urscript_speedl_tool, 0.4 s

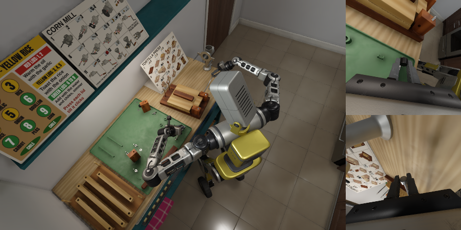R 216 1214 1046, -75 67 1, 63 71 -33, 19. L -59 1213 590, 47 71 52, 87 -28 -40, 19. Base. Camera 1279, -8 87 49, 100 9 0

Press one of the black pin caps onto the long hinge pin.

speedl(in_tool([0.000, 0.000, 0.000, 0.00, 0.00, 0.00]), a=5) # right
rq_move(255) # right
speedl(in_tool([0.147, 0.064, 0.155, -0.35, 0.55, -0.30]), a=5) # left
rq_move(255) # left
set_base([0.000, 0.000, 0.000])
